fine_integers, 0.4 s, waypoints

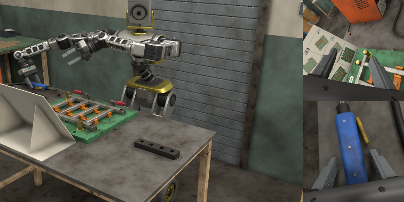R 321 -604 19, -6 50 -87, 99 12 0, 62. L 471 -148 285, 62 -64 -45, -69 -17 -71, 62. Base. Camera 1678 1086 726, -79 -49 -36, -53 85 2
32143,-60406,1911,-18014,-20236,-4830,6224,47105,-14807,28479,-17250,19798,-16081,6192,0,0,0

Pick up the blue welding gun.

32132,-60430,1937,-18029,-20229,-4827,2673,47099,-14812,28478,-17250,19799,-16081,6192,-12,4,0
